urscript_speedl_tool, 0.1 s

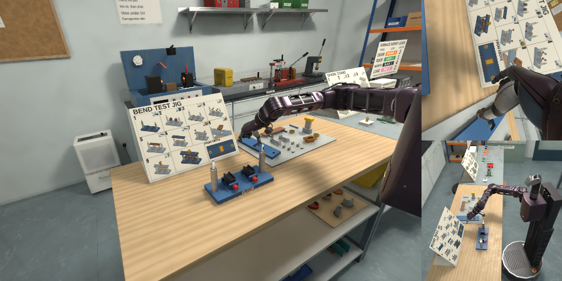R 144 390 783, 11 96 27, -91 -1 41, 43, tips 13 1 105, 13 78 105, 5 36 63, -8 34 56, -18 33 50. Base. Camera 472, -3 43 90, 100 6 0

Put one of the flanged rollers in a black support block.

speedl(in_tool([-0.144, -0.065, 0.055, 0.18, 0.29, 0.60]), a=5)
rq_move(117)
set_thumb([0.000, 0.000, 0.000])
set_index([0.000, 0.000, 0.000])
set_middle([0.000, 0.000, 0.000])
set_ring([0.000, 0.000, 0.000])
set_little([0.000, 0.000, 0.000])
set_base([0.000, 0.000, 0.00])
